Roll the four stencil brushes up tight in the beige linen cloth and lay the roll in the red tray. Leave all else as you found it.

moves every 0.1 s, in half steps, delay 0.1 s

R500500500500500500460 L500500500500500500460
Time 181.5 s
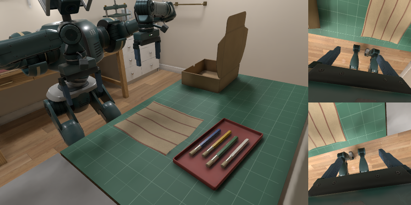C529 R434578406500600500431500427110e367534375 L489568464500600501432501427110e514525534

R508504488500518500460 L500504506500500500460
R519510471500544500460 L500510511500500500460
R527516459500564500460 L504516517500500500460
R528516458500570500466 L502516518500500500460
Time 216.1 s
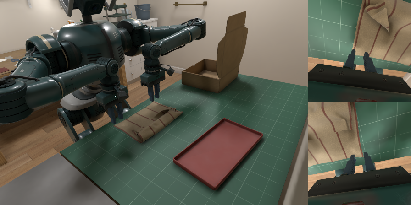C529 R456608411501600500434501425026e413548350 L492608451499600500434499425026e548543502

L571478455
L589478442
L587484439
L582492438
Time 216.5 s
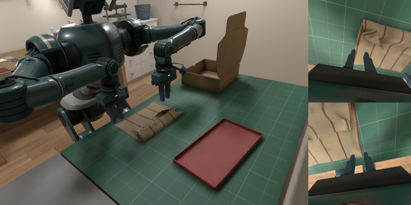C529 R456608411501600500433501425026e413548350 L508604440499600500434499425026e548542505

L578502439e498498482
L560516452
L538528470
L515538487
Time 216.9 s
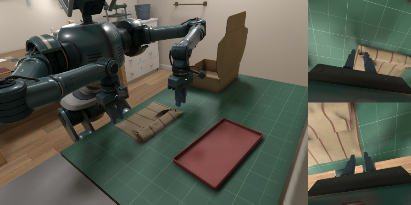C529 R456608411501600500433501425026e413548350 L520606431499600500434500425026e547542501

L501540499
L490534510
L482526516
L476514522
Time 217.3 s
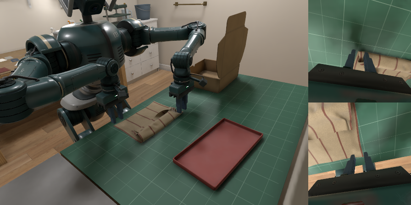C529 R456608411501600500434501425026e413548350 L520613431499600500434500425026e548546500

L471506525
L469502526
L468502527
L469500529
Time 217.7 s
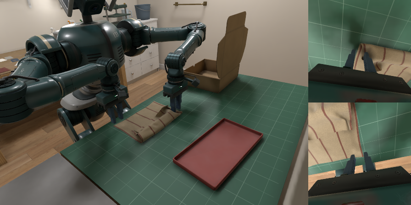C529 R456608411501600500434501425026e413548350 L514615436499600500434499425026e548547503

L468500530
L468500530
L465498530
L458488532e499490501
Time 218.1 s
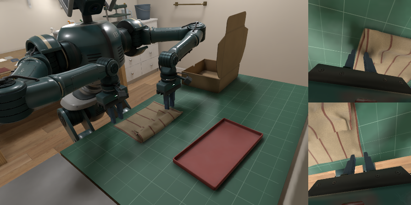C529 R456608411501600500433501425026e413548350 L507615442499600500434499425026e548547505

L451476533e500480500
L448470533
L448470533
L455480532
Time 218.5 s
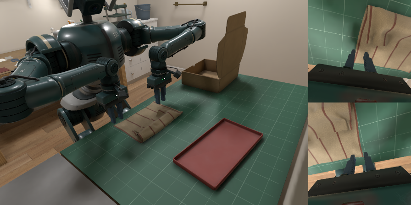C529 R456608411501600500433501425026e413548350 L498610449499600500434499425026e548544505

L465488528
L478498517
L492502506
hold
